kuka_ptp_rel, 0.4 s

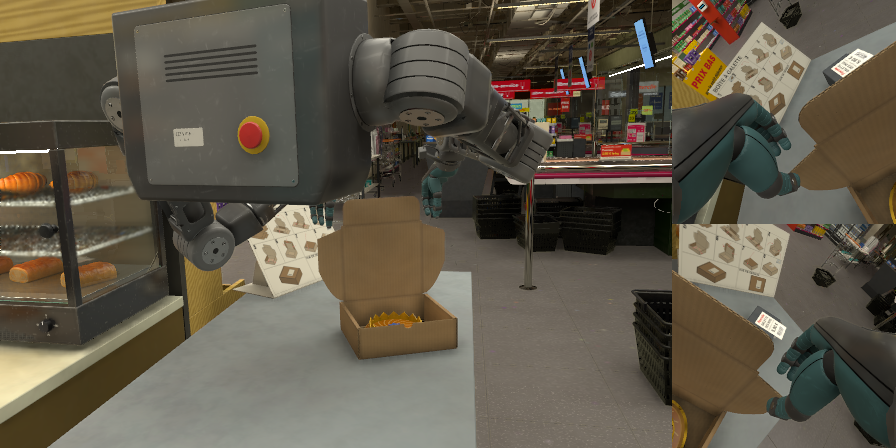R joints 68 17 -63 59 63 -58 -2, 716 -60 1118, -1 1 -100, 80 60 0, 31, tips 16 23 125, 21 69 125, 4 70 126, -13 70 122. L joints 26 8 -27 107 -16 -109 54, 553 166 1111, 0 1 -100, -80 -60 0, 31, tips 15 -24 124, 21 -70 125, 4 -70 125, -13 -71 122. Torso joints 528. Base. Camera -685 -467 1344, 88 44 -17, 44 -90 -4

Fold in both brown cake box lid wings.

R: PTP_REL {A1 0.01, A2 -0.57, A3 -0.02, A4 -0.95, A5 0.00, A6 0.35, A7 -0.38}
R: GRIP(31.9)
L: GRIP(31.0)
